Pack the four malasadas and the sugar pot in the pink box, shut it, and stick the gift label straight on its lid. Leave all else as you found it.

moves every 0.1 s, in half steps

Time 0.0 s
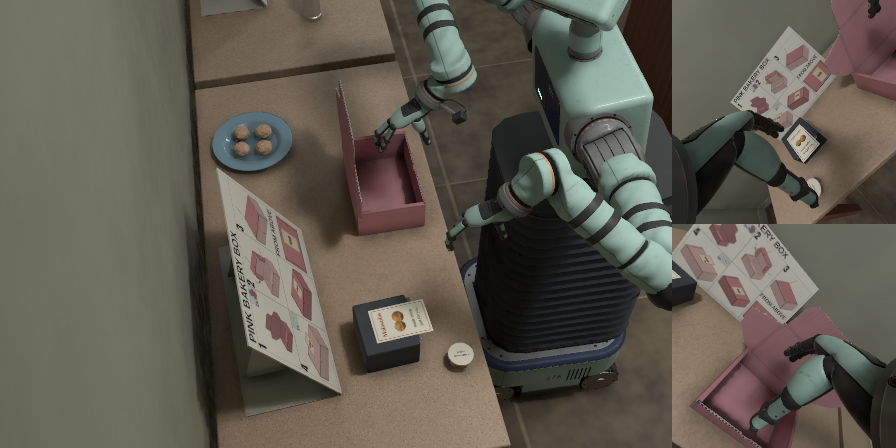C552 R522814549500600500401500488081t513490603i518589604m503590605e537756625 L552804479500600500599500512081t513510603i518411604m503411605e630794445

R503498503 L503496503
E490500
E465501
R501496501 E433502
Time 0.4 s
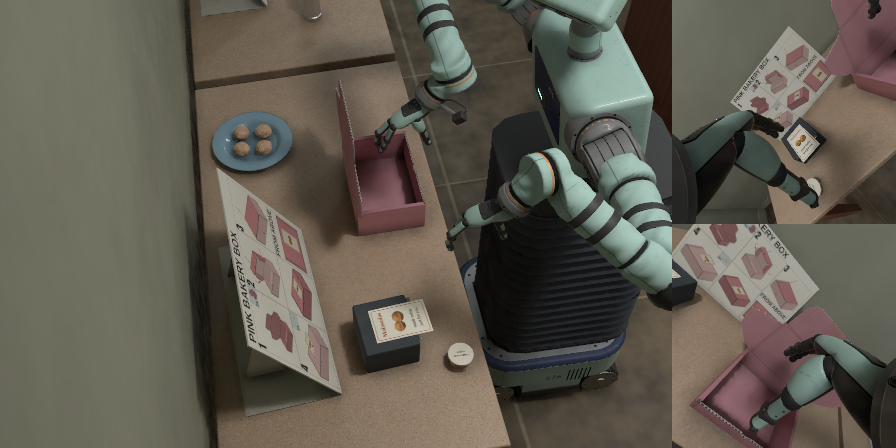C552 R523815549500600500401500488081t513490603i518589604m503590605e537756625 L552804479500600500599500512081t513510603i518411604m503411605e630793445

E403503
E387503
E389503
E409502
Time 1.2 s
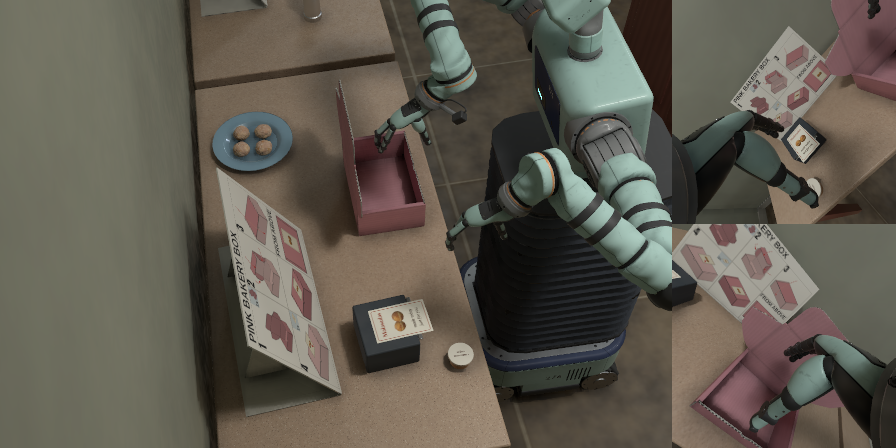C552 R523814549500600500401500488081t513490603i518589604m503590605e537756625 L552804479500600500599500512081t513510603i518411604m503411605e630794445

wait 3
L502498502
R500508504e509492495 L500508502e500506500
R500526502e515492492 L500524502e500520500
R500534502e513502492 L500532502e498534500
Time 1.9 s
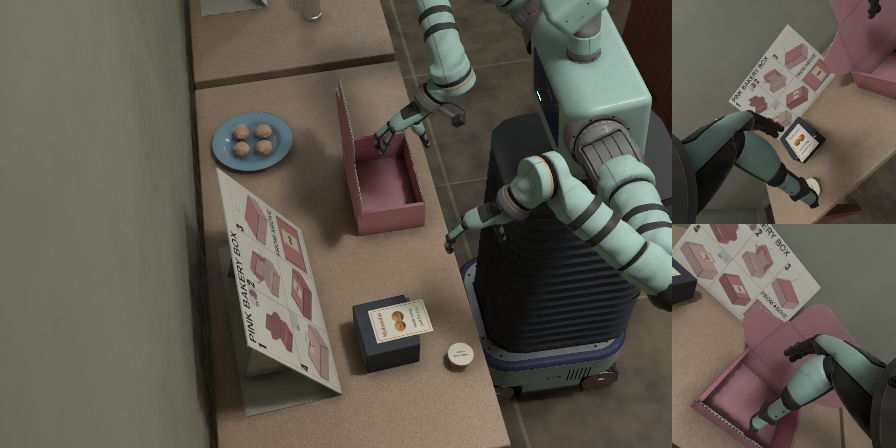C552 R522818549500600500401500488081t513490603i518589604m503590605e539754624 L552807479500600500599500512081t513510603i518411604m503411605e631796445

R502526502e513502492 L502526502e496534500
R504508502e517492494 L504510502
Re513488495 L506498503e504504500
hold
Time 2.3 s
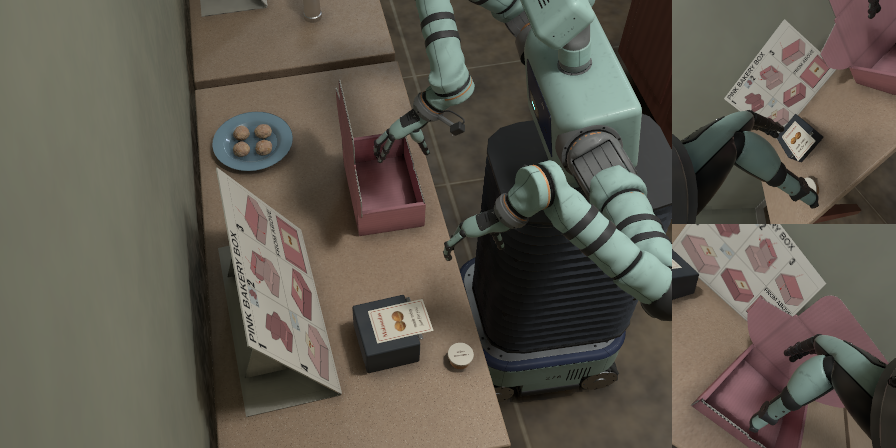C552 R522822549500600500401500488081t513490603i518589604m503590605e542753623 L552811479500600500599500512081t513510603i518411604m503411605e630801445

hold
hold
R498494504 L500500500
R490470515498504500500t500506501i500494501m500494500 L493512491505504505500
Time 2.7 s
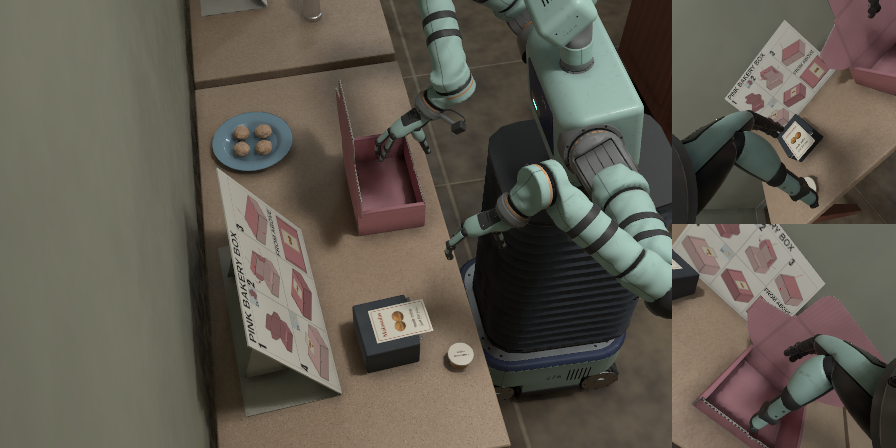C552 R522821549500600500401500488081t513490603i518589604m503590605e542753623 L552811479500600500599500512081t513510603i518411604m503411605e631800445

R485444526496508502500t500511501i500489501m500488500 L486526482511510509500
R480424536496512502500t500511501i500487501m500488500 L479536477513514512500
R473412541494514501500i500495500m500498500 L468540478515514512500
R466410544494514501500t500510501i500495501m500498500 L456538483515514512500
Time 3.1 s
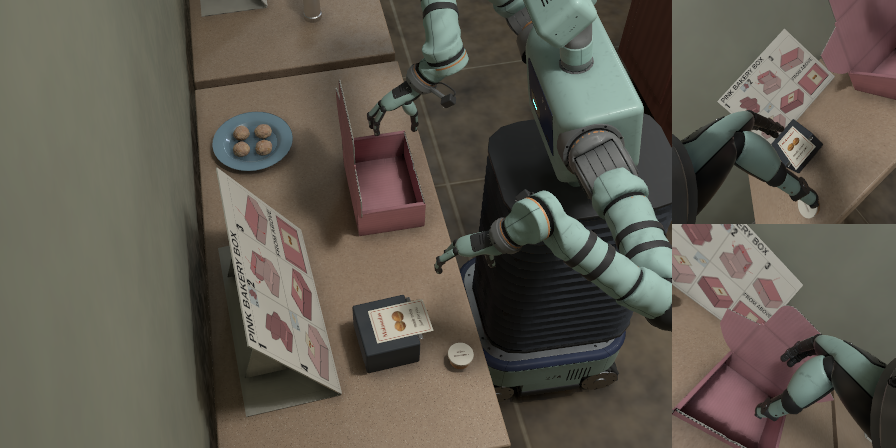C552 R517806556499600496400499497064t513501605i518576606m503578605e546747633 L546819474493599511600507503081t513510603i518411604m503410605e633812445

R458416549494516501500t500501500i500499500m500498500 L445534487511514509500
R446428550492516501500t500502500i500497500m500495500 L438528495509512507500
R434440550492516499500i500499499m500496500 L436522498507510505500
R423458551494516499500t500511500i500495500m500496500 L437514501506508503500
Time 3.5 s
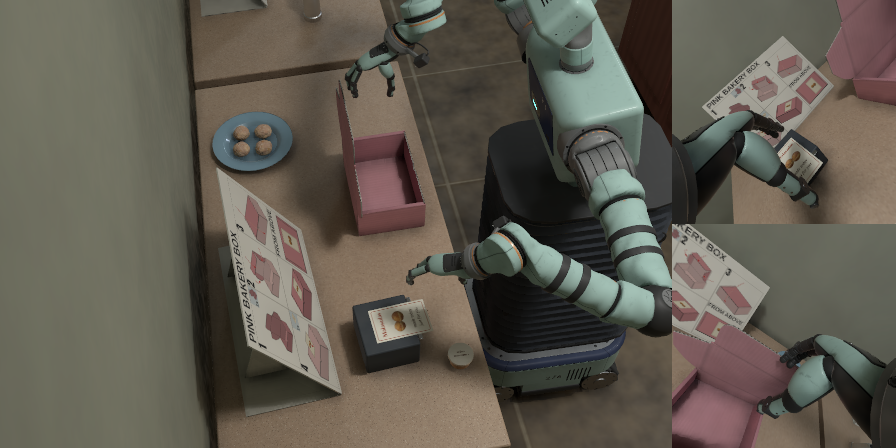C552 R505790566499600490400500509057t513505605i518573606m503575605e549745642 L532827472490598519599511494081t513510603i518411604m503410605e626813444

R415476550494516499500t500500499i500500499m500498500 L441508505504508502500e450476496
R412490548494516499500t500506500i500495500m500496500 L447502508502508502500e450476498
R410502548494516501500t500495500i500502500m500501500 L453496508502506500500
R414520548494514501500m500501500 L457492507502504500500
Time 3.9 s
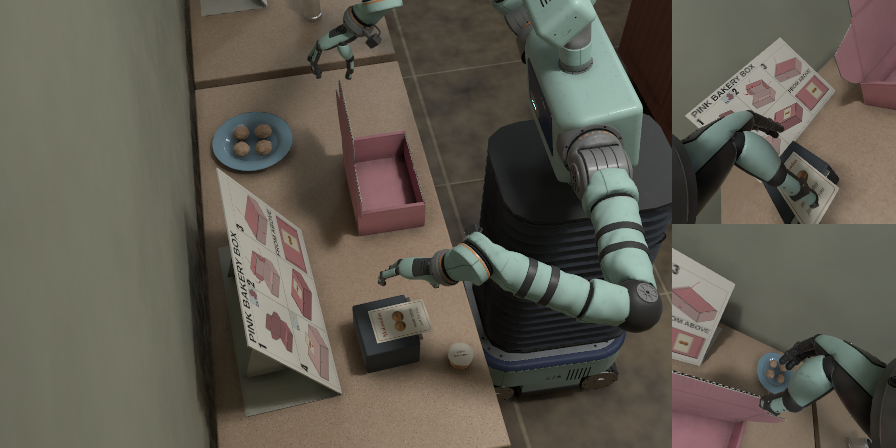C552 R485787577499599486402502521049t513509605i518570605m504572605e545749644 L520828473492597522599511488081t513510603i518411604m503410605e616807444

R420536549496514500500 L461488507500504500500
R430554546498514498500 L467486508
R438566543498514498500 L475488509500502500500
R443572541498514498500 L487492507
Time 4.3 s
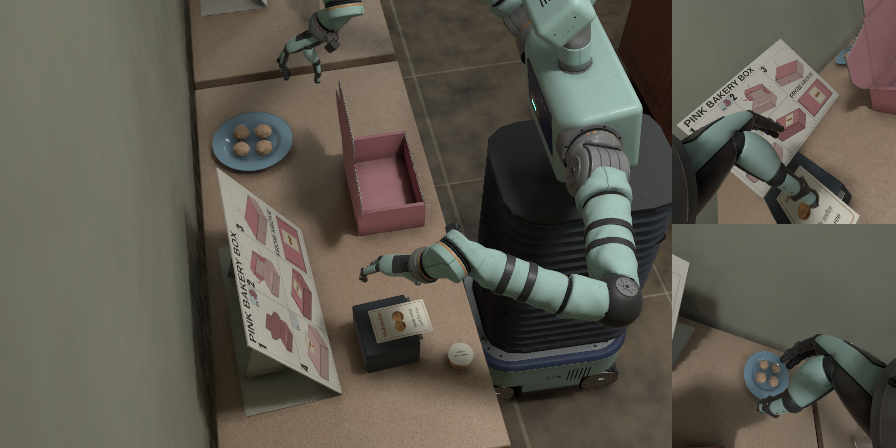C552 R468799586500599484405505531056t513505605i518573606m503573605e538758645 L512827475494597523598510485081t513510603i518411604m503410605e607805444

R449576542498514498500 L498494504
R453578543498514496500
R455578541500514496500
R457582541500516498500
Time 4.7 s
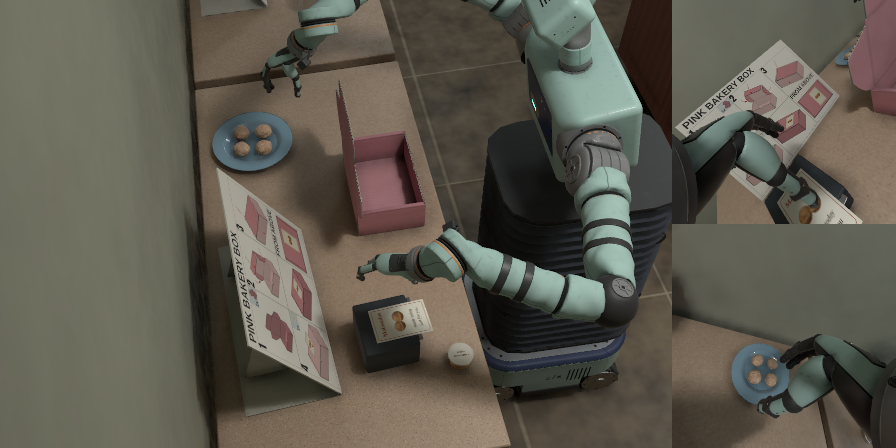C552 R456817595502599483409509541056t513505605i518573605m503573605e532768645 L511827475493597523598510485081t513510603i518411604m503410605e606805444

R457584541500516498500
R459584541500514498500
R463584540500514500500
R467584540500516500500
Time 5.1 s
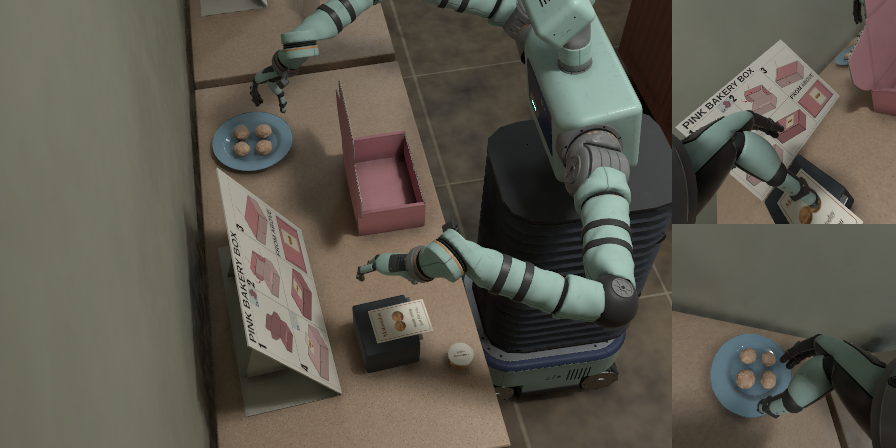C552 R447836604502599483415510551056t513505605i518573605m503574605e527780644 L511827475493597523598510485081t513510603i518411604m503410605e606805444

R469582541500516500500
R474568533500514500500
R483552526500512500500
R494528515
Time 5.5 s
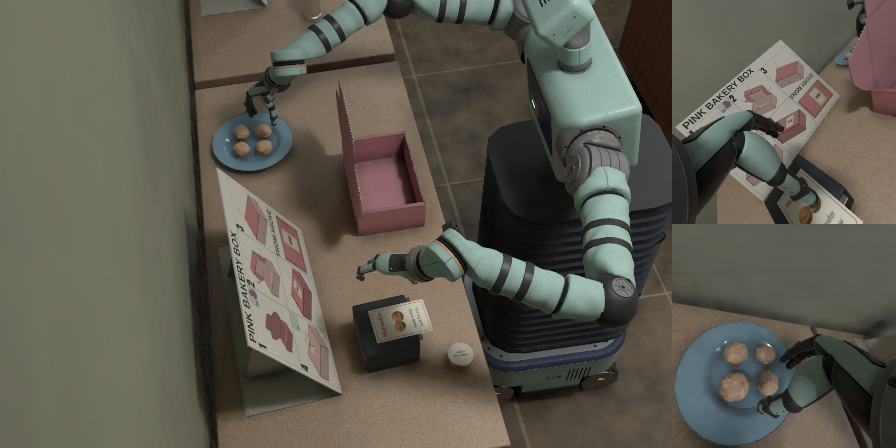C552 R440852611501599483421511560056t513505605i518573605m503574605e524792641 L511827475493597523598510485081t513510603i518411604m503410605e606805444

R501506506
hold
hold
hold
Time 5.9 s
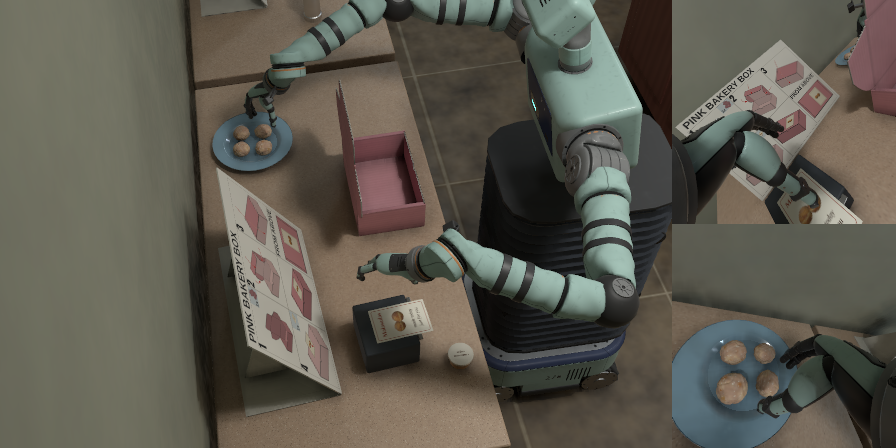C552 R440854612501599483421511561056t513505605i518573605m503574605e524793641 L511827475493597523598510485081t513510603i518411604m503410605e607805444

hold
R504496502 L504496502
R506494503 L506494503
hold
hold
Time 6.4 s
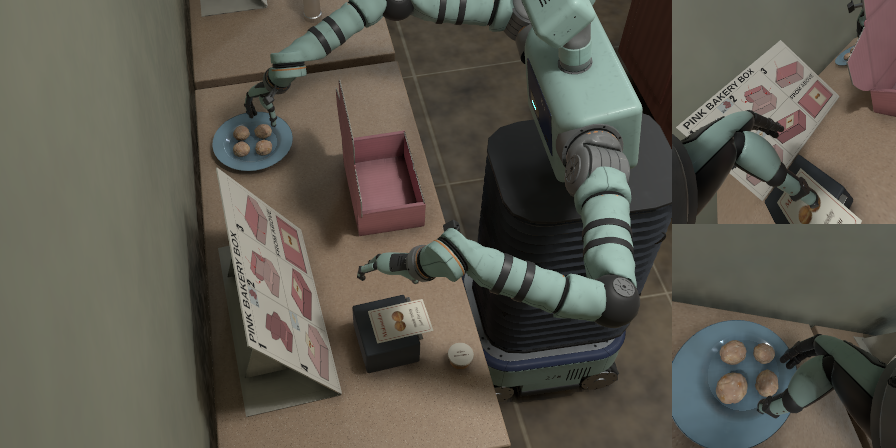C552 R440853612501599483421511561056t513505605i518573605m503574605e524792641 L512826475493597523598510485081t513510603i518411604m503410605e607804444

hold
R499524510504498502500
R496550516510496503500
R498554514
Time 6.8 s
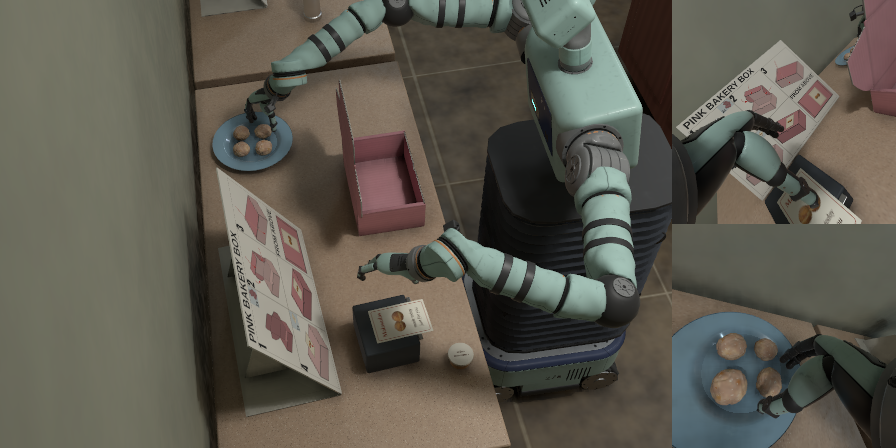C552 R439861614500599488420508560056t513505605i518573605m503574605e523796640 L512826475493597523598510485081t513510603i518411604m503410605e607804444

R501544508
R503524504
hold
hold
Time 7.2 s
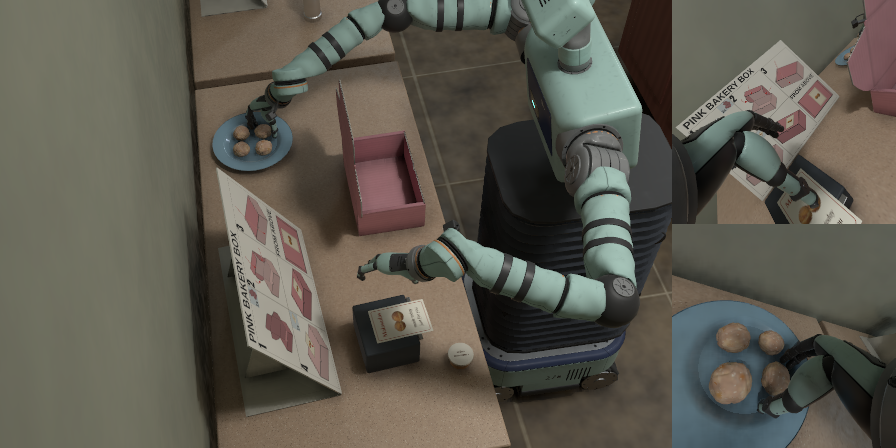C552 R439866614500599488420507560056t513505605i518573605m503574605e523800640 L512826475493597523598510485081t513510603i518411604m503410605e607804444

hold
Ri500498500m500497500
Rt500506500i500492500m500492500
Rt500510500i500489500m500489500
Ri500495500m500495500
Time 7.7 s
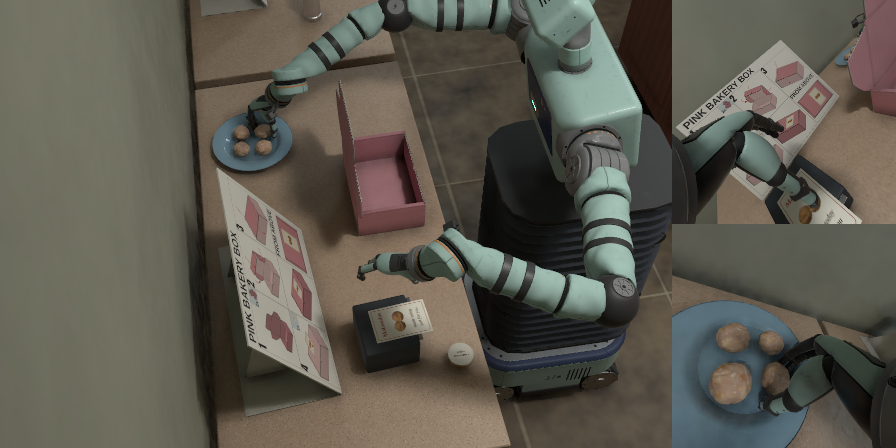C552 R439866614500599488420507560044t513510605i518566606m504567605e523800640 L511826475493597523598510485081t513510603i518411604m503410605e607804444

Rt500507500i500495500m500495500
Rt500501499i500496499
Ri500497500
Rt500504499m500499499
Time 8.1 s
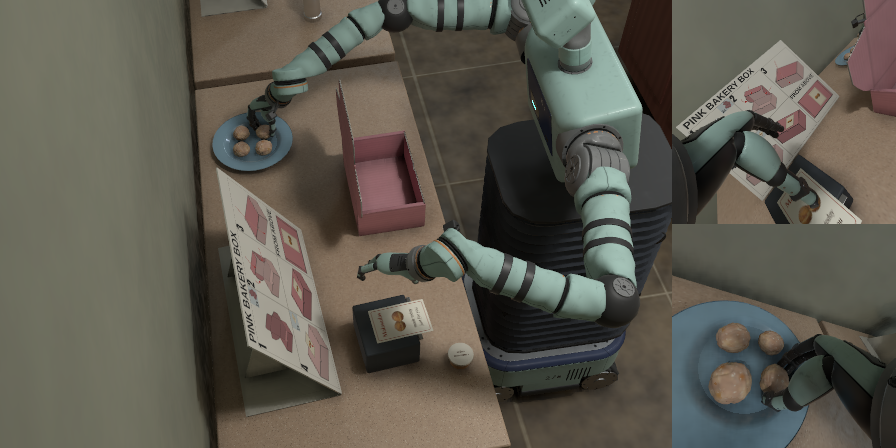C552 R439865614500599488420507560036t513513604i518562605m504562606e523800640 L512826475493597523598510485081t513510603i518411604m503410605e607804444

Rt500510499i500497500m500498499
Rt501513498i500494499
Rt501511498m500497499
Rt501510498i500492498m500495499
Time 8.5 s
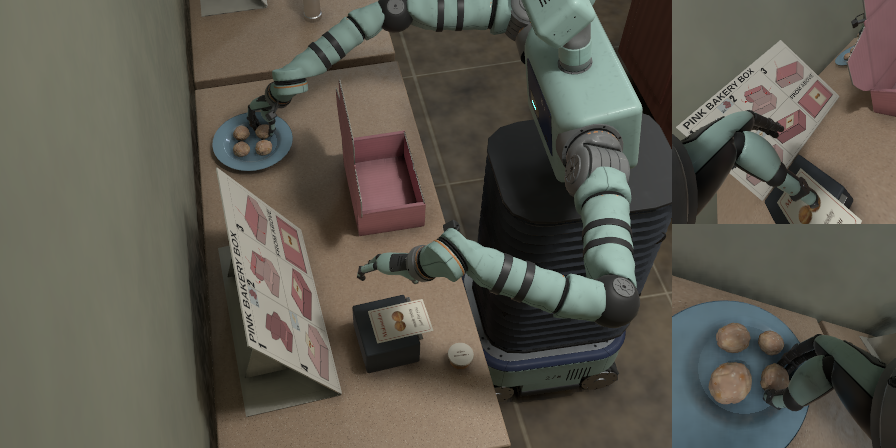C552 R439865614500599488420507560033t513517604i518562606m503562605e523800640 L512826475493597523598510485081t513510603i518411604m503410605e607804444

R504492502
R504466502500500502500t500508499
R508436501502500504500i499495499
R523416493502500502500t500507499m500498499
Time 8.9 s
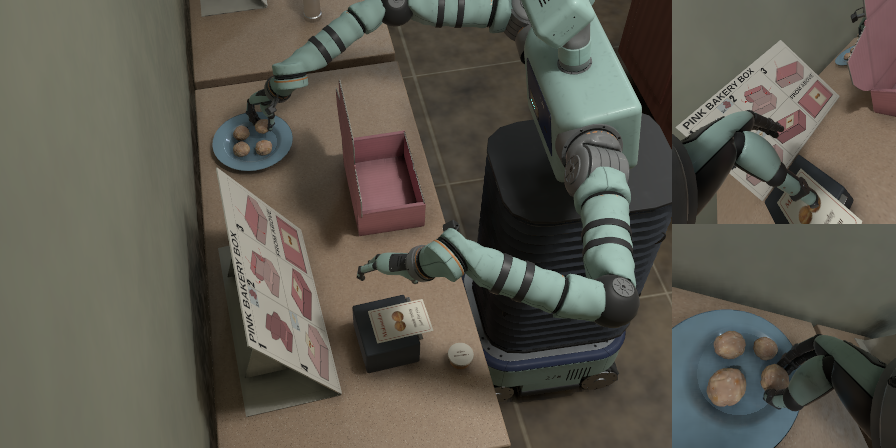C552 R439859614498599488420506560031t513517604i518560605m503561605e524795642 L511826475493597523598510485081t513510603i518411604m503410605e607804444

R540406487t501505500i500497500m500499500
R552408484502500498500t500504500i500498500
R558412483502500496500t500502500
R563416481502500496500t500501500i500499500m500499500
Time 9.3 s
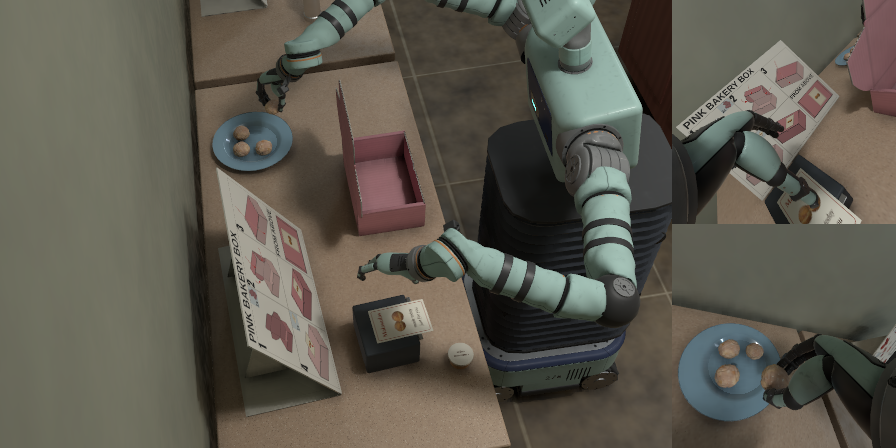C552 R450839610498599489420505560031t513517605i518561605m503561605e528778647 L512826475493597523598510485081t513510603i518411604m503410605e607804444

R567420480502500496500
R571422480502500496500t500501500m500501500
R573422481502500496500
R577426481502500496500t500501500i500499500m500499500
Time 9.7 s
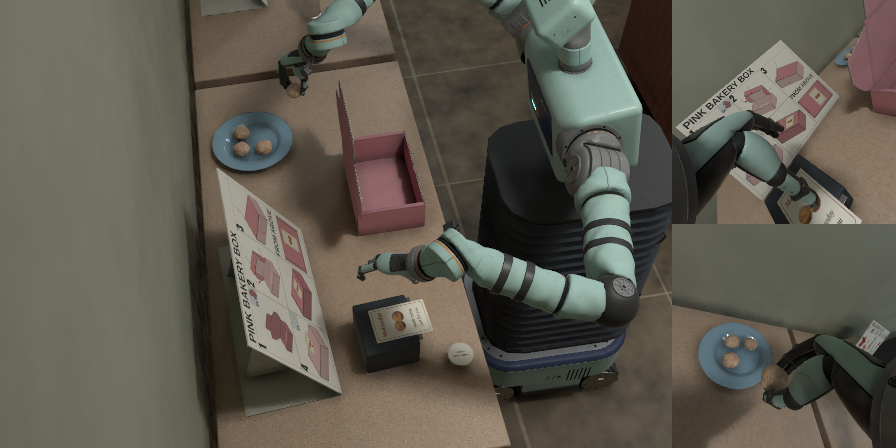C552 R465822606499600491420504560033t513516605i518561605m503562605e535764650 L512826475493597523598510485081t513510603i518411604m503410605e607804444

R579430481m500499500
R583438480502498496500
R589448478504498497500t500501500
R594472475504498497500
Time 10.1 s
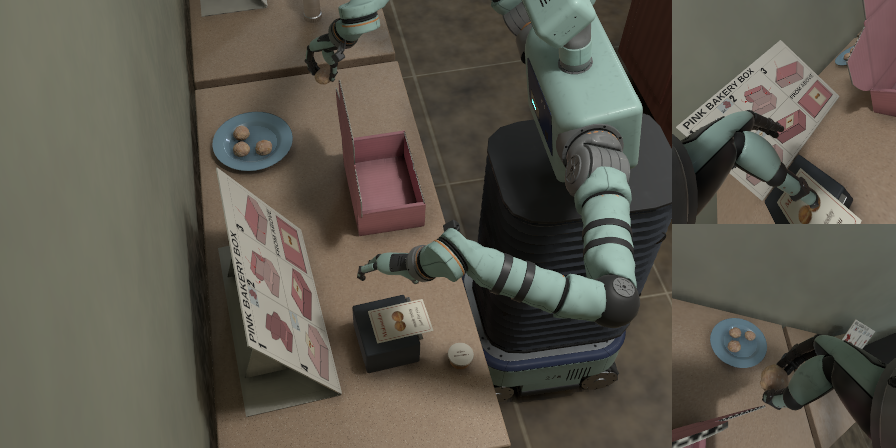C552 R483809601500600493420504559033t513516605i518561606m503561605e544753652 L512826475493597523598510485081t513510603i518411604m503410605e607804444

R594500471504498497500
R585532466505498495500
R571556460505496495500i500500499
R551576460505496495500
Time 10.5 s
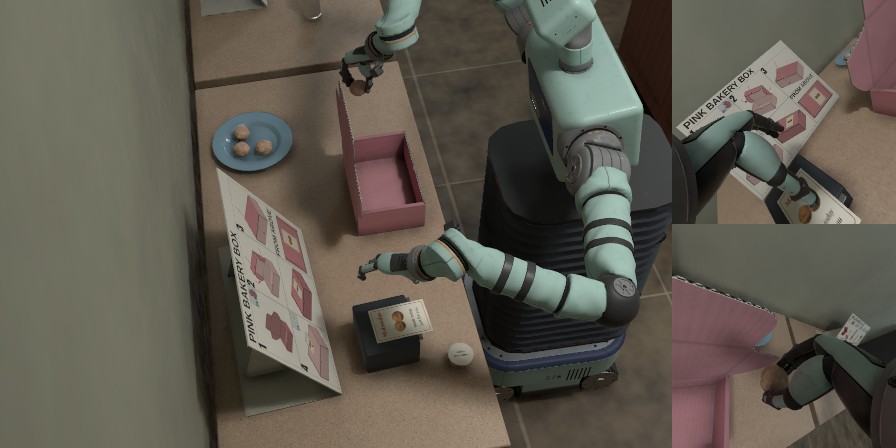C552 R501815593502600497418503558033t513515605i518561605m503561605e545750649 L512826475493597523598510485081t513510603i518411604m503410605e607805444

R535584462503496494500t500501500
R518590464502494496500i500499501
R508594467500494498500t501502500
R504596468498494498500t501503499i500498500
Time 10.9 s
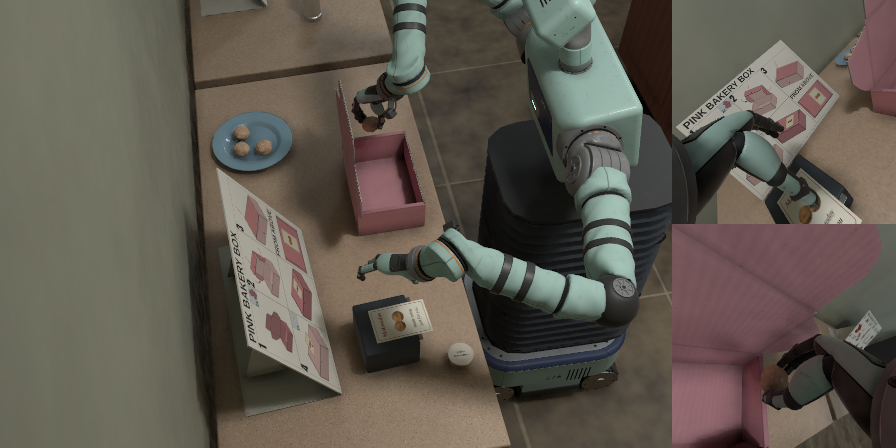C552 R506836584504600500416504555033t513515605i518562606m503561605e537759638 L511826475493597523598510485081t513510603i518411604m503410605e607804444

R499594472498494500500i500497500m500499500
R496586479498494500500m500498500e465566470
R498574486t499502500
R499560492498498502500
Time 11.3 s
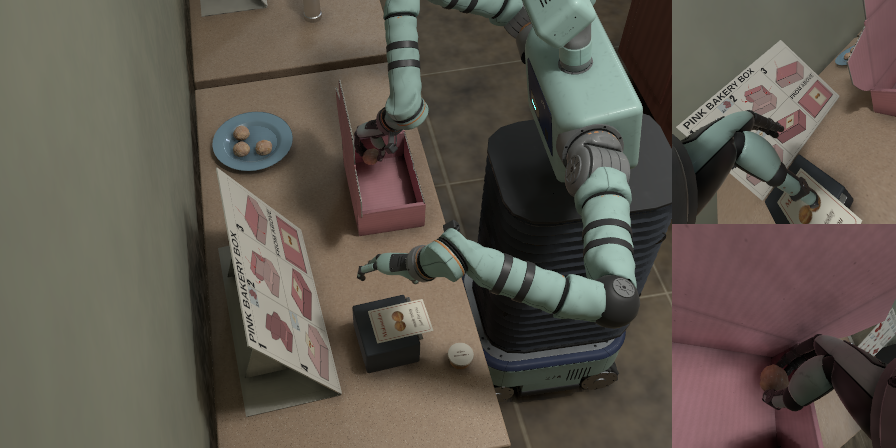C552 R505856579505600499414505552033t513516604i518561606m503561606e530772631 L511826475493597523598510485081t513510603i518411604m503410605e607804444

R498548496i500499499
R498538500
R498532500
R500518500
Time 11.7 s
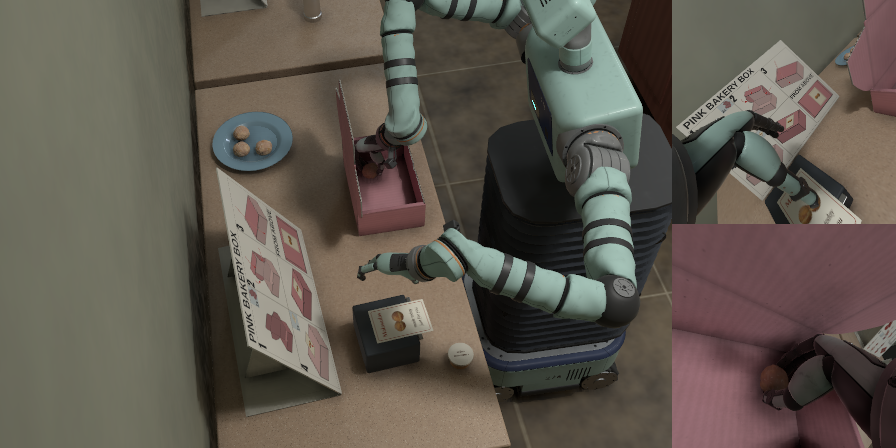C552 R504865578505600499414504551033t512515605i518561605m503561606e527778628 L512826475493597523598510485081t513510603i518411604m503410605e607804444

hold
hold
R502498502
Rt501502500i500499500m500499500
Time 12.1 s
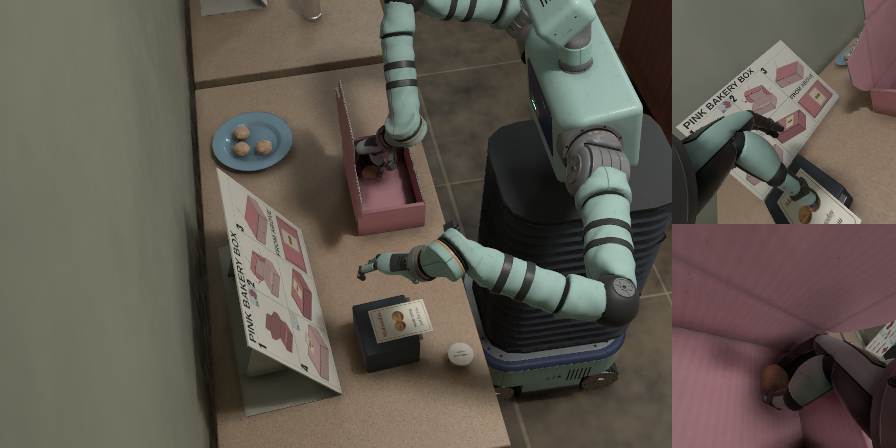C552 R504866578504600499414504551033t512515605i518561605m503561606e527779628 L512826475493597523598510485081t513510603i518411604m503410605e607804444

Rt500501500m500499500
Rt500499500i500501500m500501500
Rt500498500i500502500
Rt500498500i500503500m500502500
Rt500497500i500503500m500503500
Rt500495500i500505500m500507500
Rt500491500i500509500m500511500
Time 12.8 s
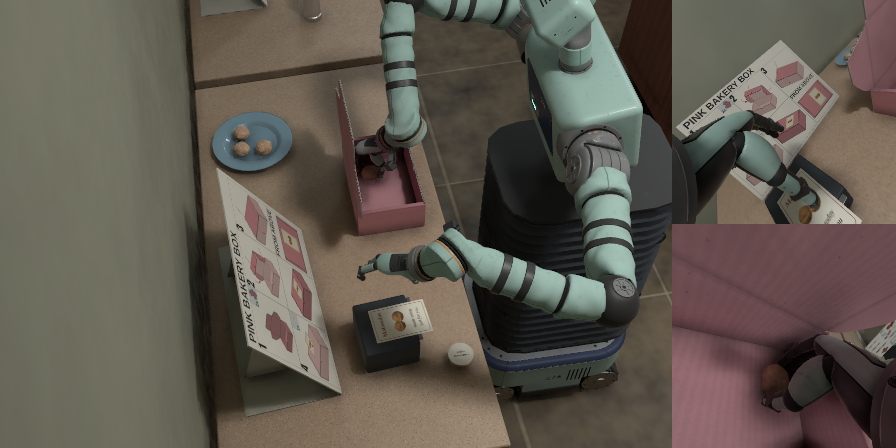C552 R504866578504600499414504551041t512512605i518565605m503565606e527779628 L512826475493597523598510485081t513510603i518411604m503410605e607804444

Ri500508500
Rt501496500i500506500m500505499
hold
hold
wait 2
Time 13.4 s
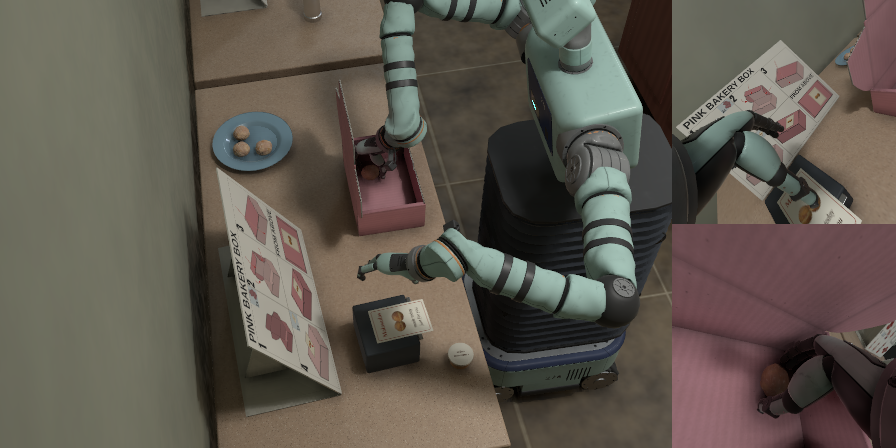C552 R504866578504600499414504551056t513505605i518574605m503574605e527779628 L512826475493597523598510485081t513510603i518411604m503410605e607804444

R502492502
R502466502
R504436502
R509412505498500500500
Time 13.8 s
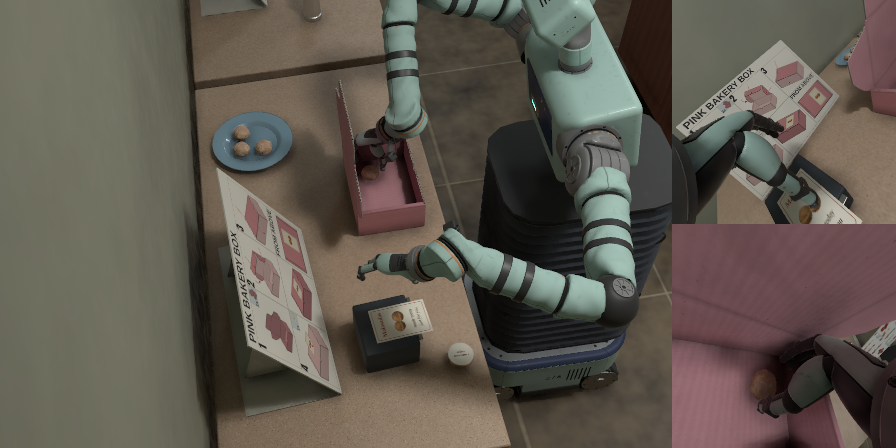C552 R504857578504600498414505551056t513505605i518574605m503574605e529774629 L511826475493597523598510485081t513510603i518411604m503410605e607804444

R515402510496502500500
R518398518496502502500
R519400526496502502500
R514400532496504500500
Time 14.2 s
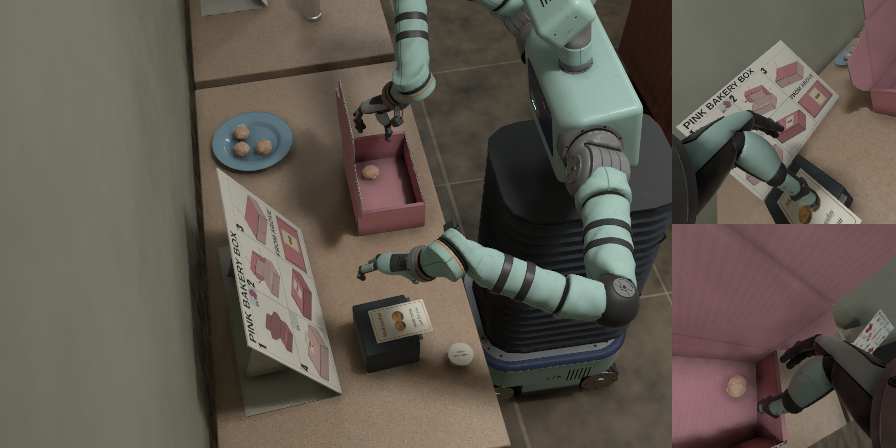C552 R508835582503600494415506552056t513505605i518574605m503574605e536760638 L512826475493597523598510485081t513510603i518411604m503410605e607804444

R506402537496504500500
R491404541494504501500
R475408543492502501500
R454424545492502501500
